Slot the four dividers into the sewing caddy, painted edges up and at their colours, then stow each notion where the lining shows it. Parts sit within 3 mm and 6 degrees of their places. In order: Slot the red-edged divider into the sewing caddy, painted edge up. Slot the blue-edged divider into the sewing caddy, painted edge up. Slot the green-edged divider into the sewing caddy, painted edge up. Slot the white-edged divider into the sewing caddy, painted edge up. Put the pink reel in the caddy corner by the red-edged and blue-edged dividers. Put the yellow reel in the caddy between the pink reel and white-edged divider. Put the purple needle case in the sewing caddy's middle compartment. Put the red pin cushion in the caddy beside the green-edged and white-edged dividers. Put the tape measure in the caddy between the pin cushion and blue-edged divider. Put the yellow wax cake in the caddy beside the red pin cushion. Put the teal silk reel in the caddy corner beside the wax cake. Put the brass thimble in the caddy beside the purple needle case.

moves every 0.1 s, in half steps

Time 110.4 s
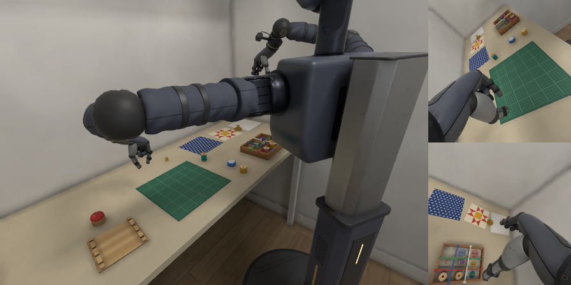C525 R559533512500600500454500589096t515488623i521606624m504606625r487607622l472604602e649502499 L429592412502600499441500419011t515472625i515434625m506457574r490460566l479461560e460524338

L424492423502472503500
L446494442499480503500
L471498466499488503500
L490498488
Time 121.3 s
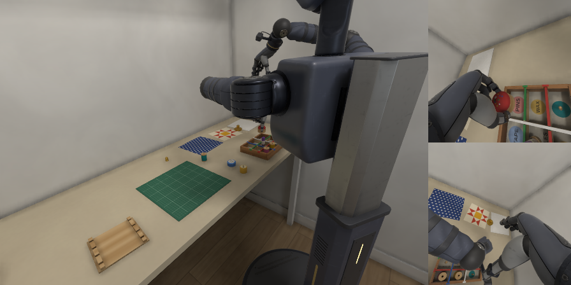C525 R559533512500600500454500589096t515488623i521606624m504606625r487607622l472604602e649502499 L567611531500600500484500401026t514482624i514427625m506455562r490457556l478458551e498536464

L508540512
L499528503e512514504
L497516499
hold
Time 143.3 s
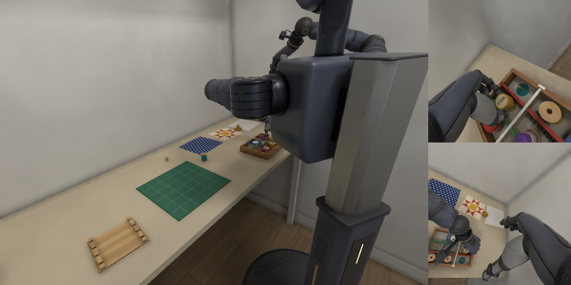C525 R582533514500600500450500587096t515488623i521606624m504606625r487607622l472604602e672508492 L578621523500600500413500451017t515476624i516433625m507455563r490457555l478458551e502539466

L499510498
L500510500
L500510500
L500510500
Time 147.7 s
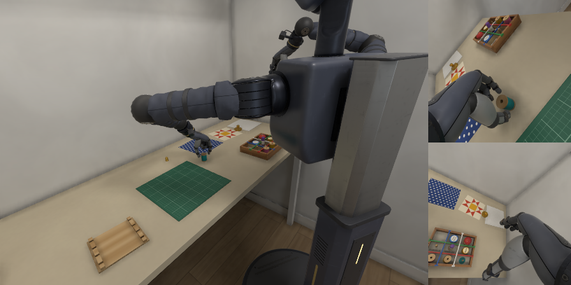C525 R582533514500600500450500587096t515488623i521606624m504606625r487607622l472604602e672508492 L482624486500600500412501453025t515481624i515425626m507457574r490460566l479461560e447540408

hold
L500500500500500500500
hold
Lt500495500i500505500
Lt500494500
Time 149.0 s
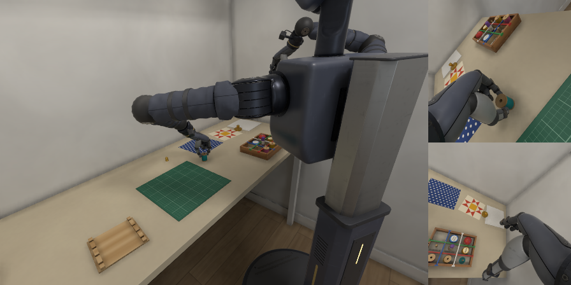C525 R582533514500600500450500587096t515488623i521606624m504606625r487607622l472604602e672508492 L482624486500600500412500453013t515473624i515434625m507457572r490460564l479461558e447540409

L500496500i502514496m500500497r500500497l501500497
L500486500m500500497r500500497
L503472501t502486497m500500497l500500498
L514446503m500500497r500500497l500500498e497474495
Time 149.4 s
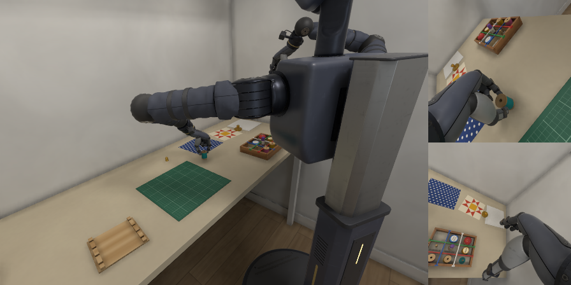C525 R582533514500600500450500587096t515488623i521606624m504606625r487607622l472604602e672508492 L483621486500600500412500453012t514473624i515434625m507457569r490460561l479461555e447539408

L530424506e497464499
L560422516m500500497r500499497l500499498e500460512
L586436522
L603458530m500500497r500499498l500499498
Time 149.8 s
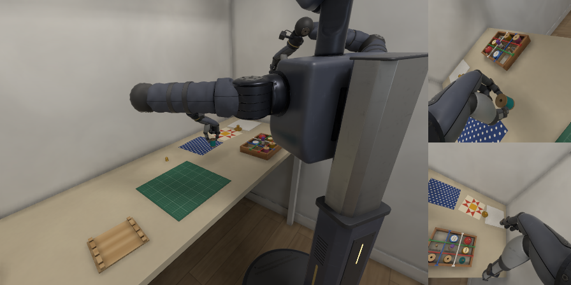C525 R582533514500600500450500587096t515488623i521606624m504606625r487607622l472604602e672508492 L498604490500600500412500453012t515473624i515434625m507457565r490459558l479460553e447531411

L613480534e524484570
L617492533e533482579
L619498532m500499499r500499499l500499499e539484582
L619500532e547486584
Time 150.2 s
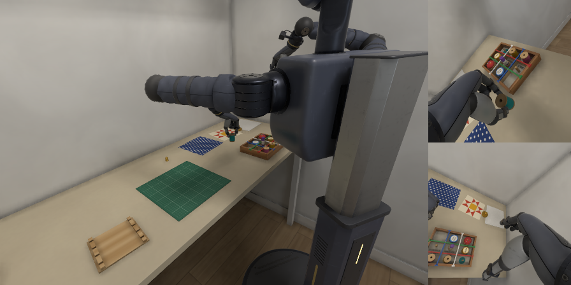C525 R582533514500600500450500587096t515488623i521606624m504606625r487607622l472604602e672507492 L524603497500600499412500453013t515473624i515434625m507456563r490459557l478459551e454528428

L617498533e559480586
L616498532m500499499r499499499e567480585
L616498532e574480581
L616500532502498499500
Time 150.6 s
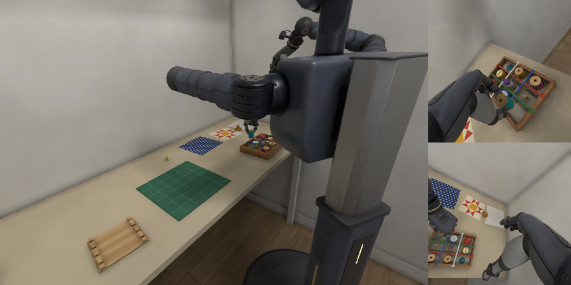C525 R582533514500600500450500587096t515488623i521606624m504606625r487607622l472604602e672508492 L550603504500600499412499453013t515473624i515434625m507455562r490458556l478459551e469523446

L617500533
L617498533e592496564
L615500533e597494556
L605504529
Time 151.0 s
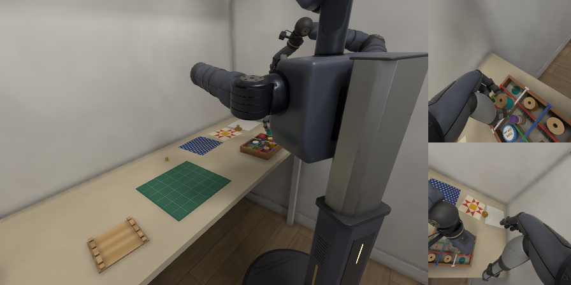C525 R582534514500600500450500587096t515488623i521606624m504606625r487607622l472604602e672508492 L576603511500600499412500452013t515473624i515434625m507455562r490458556l478459551e490522461

L590514525
L561530517
L533542510
L512540504
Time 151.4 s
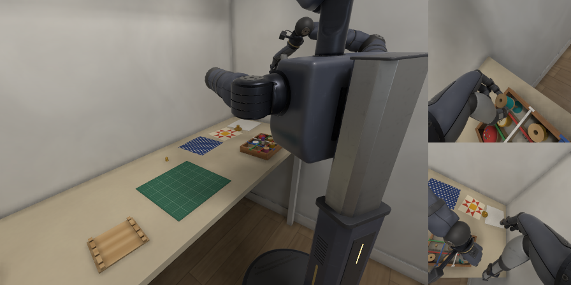C525 R582533514500600500450500587096t515488623i521606624m504606625r487607622l472604602e672508492 L588610515500600499412500452013t515473624i515434625m507455562r490458556l478459551e504528466

L502528499e509514503
L499512498e507502503
hold
hold
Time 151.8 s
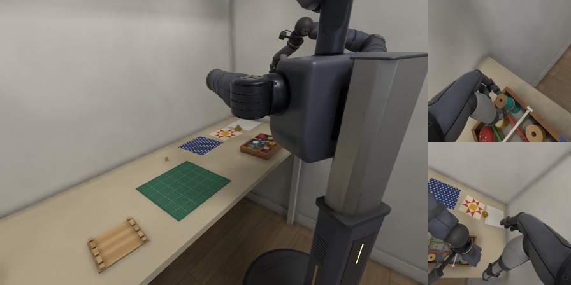C525 R582533514500600500450500587096t515488623i521606624m504606625r487607622l472604602e672508492 L588613514500600500412500452013t515473624i515434625m507455562r490458556l478459551e505530467

hold
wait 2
L500500500
L498504501
L494506502500498500500
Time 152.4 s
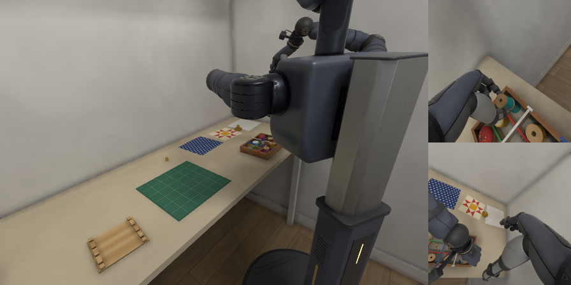C525 R582533514500600500450500587096t515488623i521606624m504606625r487607622l472604602e672508492 L587613515500600500412500452013t515473624i515434625m507455562r490458556l478459551e505530467

L496508501
L498508501
L500510500
L500510500
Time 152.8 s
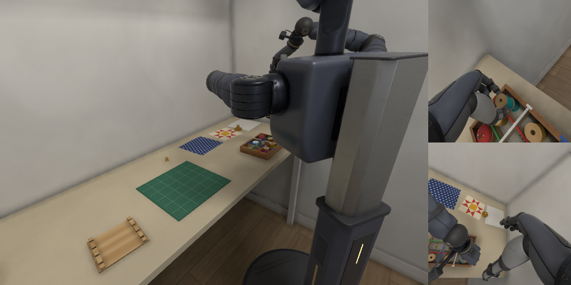C525 R582533514500600500450500587096t515488623i521606624m504606625r487607622l472604602e672508492 L587615515500600500413500451013t515473624i515434625m507455562r490458556l478459551e505531467

L502510499
L502508499
L500508500
L499510498
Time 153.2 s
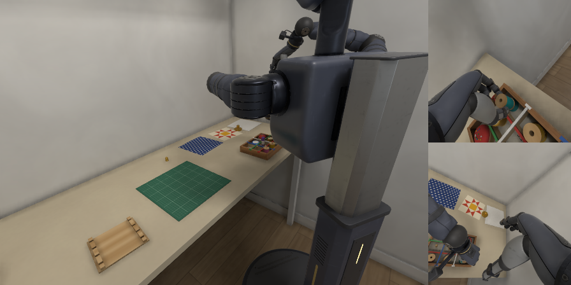C525 R582533514500600500450500587096t515488623i521606624m504606625r487607622l472604602e672508492 L587617515500600500413500451013t515473624i515434625m507455562r490458556l478459551e505533467

L499510498
L500510500
L500510500t503486496r500499500
L500510500
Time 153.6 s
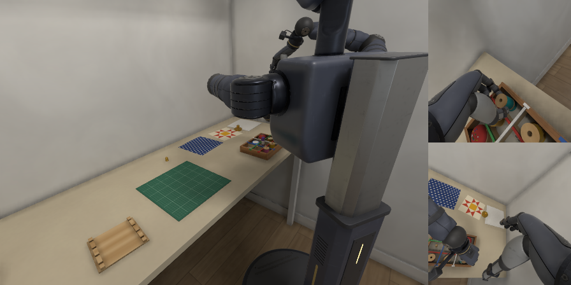C525 R582533514500600500450500587096t515488623i521606624m504606625r487607622l472604602e672508492 L587620515500600500413500451013t515473624i515434625m507455562r490457556l478459551e506534467

L500510500e492520495
L500510500e492524495
L500508500
L499508498
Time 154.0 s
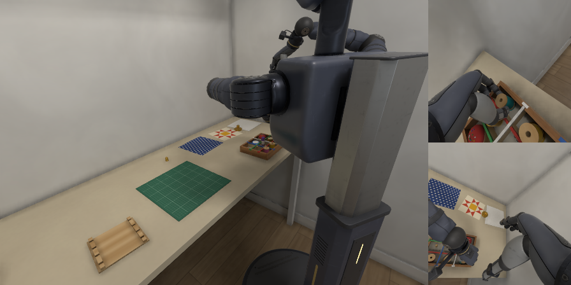C525 R582533514500600500450500587096t515488623i521606624m504606625r487607622l472604602e672508492 L587622515500600500413500451013t516473624i515434625m507455562r490457556l478459551e505538466

hold
L500502500
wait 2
Lt501490497i501511497
L500500500t500497499i500504499
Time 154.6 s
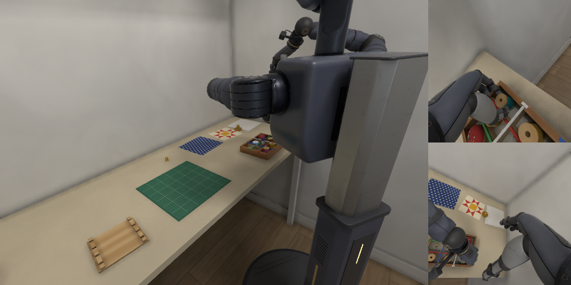C525 R582533514500600500450500587096t515488623i521606624m504606625r487607622l472604602e672508492 L587622515500600500413500451014t516473624i515434625m507455562r490457556l478459551e505539466

L500498500t500501500i500499500
L500496500t500502500i500498500
L497486499t500503500i500497500
L494472499
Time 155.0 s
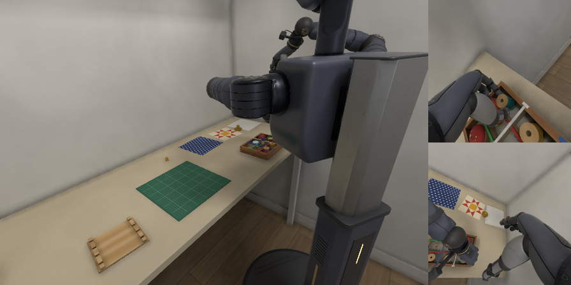C525 R582534514500600500450500587096t515488623i521606624m504606625r487607622l472604602e672508492 L587620515500600500413500451018t516476624i515431625m507455562r490457556l478459551e505538466

L478454495500498500500t500501500
L457444492500496500500i500499500m500500501
Re500500500 L426454489500494500500m500501505r500500503l501502503e434456476
L401474484500492500500m500501506r500501504l501502506e419466464
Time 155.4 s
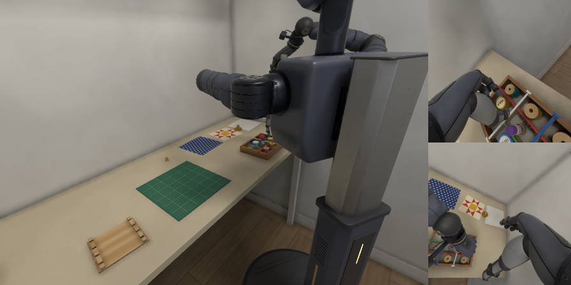C525 R582533514500600500450500587096t515488623i521606624m504606625r487607622l472604602e672508492 L574610513500600500415500448019t516477624i515430625m507456565r490457558l478460552e495529463

L387490481499490498500m500500506r500504505l500501504e413480454
L384498480499488498500t499501500m499500506r500502505l500500502e417488449
L384502480498488501500m500500502r500500503l500500502e416498440
L384498480498490501500m500500502r500499504e420502435
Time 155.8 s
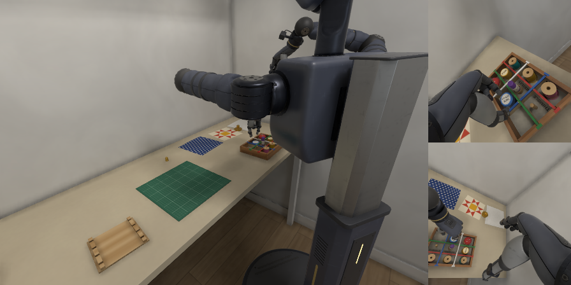C525 R582533514500600500450500587096t515488623i521606624m504606625r487607622l472604602e672508492 L549609509501600500419500441019t515477624i515429625m506456571r490459563l478460557e475526452

L383500478498490501500m500500502r500500502e427502433
L383502481500490500500m500501503r500500502l500500502e435500430
L383502481500490500500m500500502r500500501
L384500480498490501500m500500502r500500501
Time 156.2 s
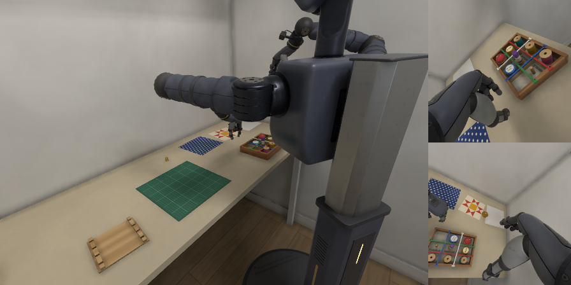C525 R582534514500600500450500587096t515488623i521606624m504606625r487607622l472604602e672509492 L523609505501600500424501435019t515477624i515429625m507457573r490459565l478461559e460527436

L384500480498488501500l501500501
L383500481500488500500e459510426
L383500481500490500500e467508431
L383502481498490501500e475514435
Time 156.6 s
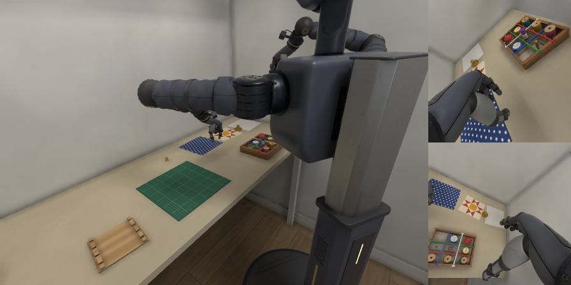C525 R582533514500600500450500587096t515488623i521606624m504606625r487607622l472604602e672508492 L496609501501600500430501428019t515477624i515429625m507457574r490459566l479461559e450530420

L384502480498490501500e479514442
L383500481500488500500e483508444
L383500481501488502500
L384500480499490503500
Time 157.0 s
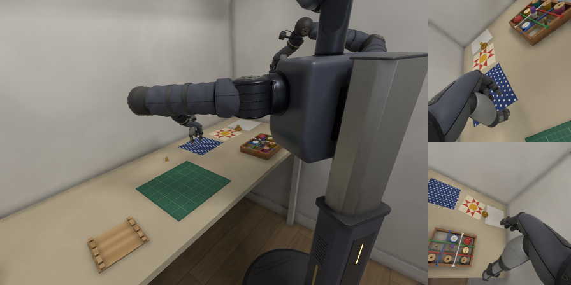C525 R582534514500600500450500587096t515488623i521606624m504606625r487607622l472604602e672508492 L470610497500600500437500423019t515477624i515429625m507457574r490459566l479461559e446533407

L384500480498490501500
L384500480500488500500e495510482
L383500481500488500500e498506489
L388502482500490500500e500508500
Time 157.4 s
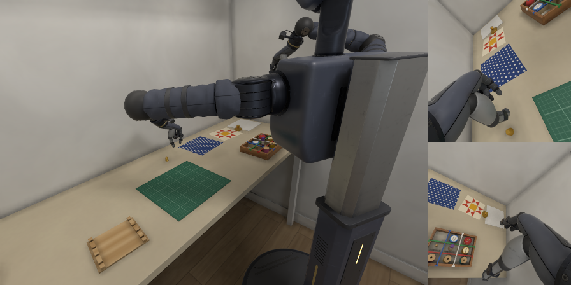C525 R582533514500600500450500587096t515488623i521606624m504606625r487607622l472604602e672508492 L444610492501600500443500418019t515477624i515429625m507457574r490459566l479461559e445535402

L406512485500492500500
L430526488499494503500
L460540493499496503500
L482550498
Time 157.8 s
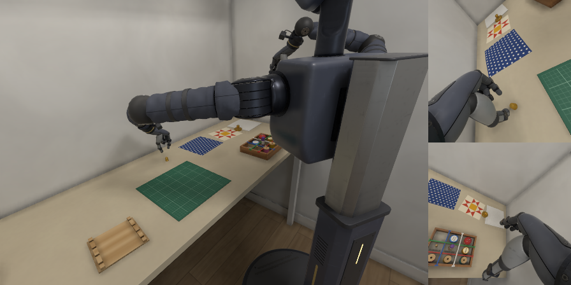C525 R582533514500600500450500587096t515488623i521606624m504606625r487607622l472604602e672508492 L431616490500600500447500415019t515477624i515429625m507457574r490459566l479461559e446540405

L494542499
L500528500
hold
hold
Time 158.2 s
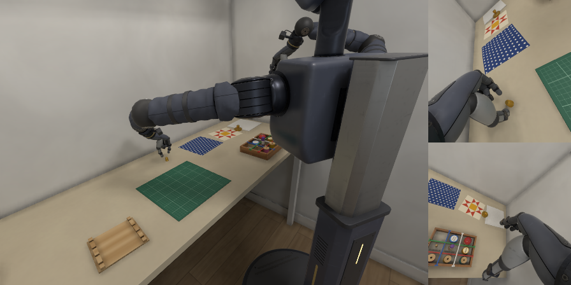C525 R582533514500600500450500587096t515488623i521606624m504606625r487607622l472604602e672508492 L431622490500600500447500415019t515477624i515429625m507457574r490459566l479461559e447543407

L500500500
hold
Lt500498500i500502500
L501506502t501496500i501505499m500500499
L501514502t500498500i500502500m499500500
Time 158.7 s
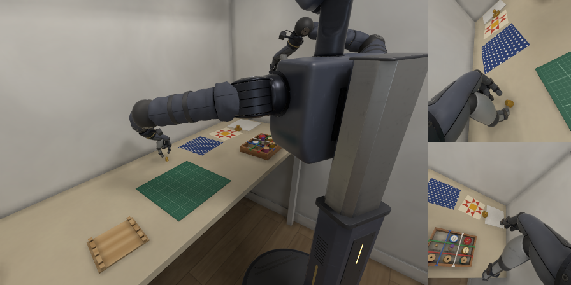C525 R582533514500600500450500587096t515488623i521606624m504606625r487607622l472604602e672508492 L431622490500600500447500415017t515476624i515431625m507457574r490459566l479461559e447543407

L501526502t500497499i500505499
L501534502500498500500t500501500i500499500m500500501
L501530502i500499500
L501518502t500501501e503508512
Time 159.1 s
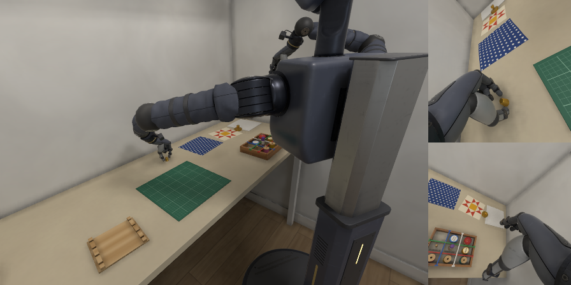C525 R582533514500600500450500587096t515488623i521606624m504606625r487607622l472604602e672508492 L431629491500600500447500415016t515475624i516432625m506457574r490459566l479461559e448547409

L500508500e503500508
hold
hold
hold
Lt500495500i500503500
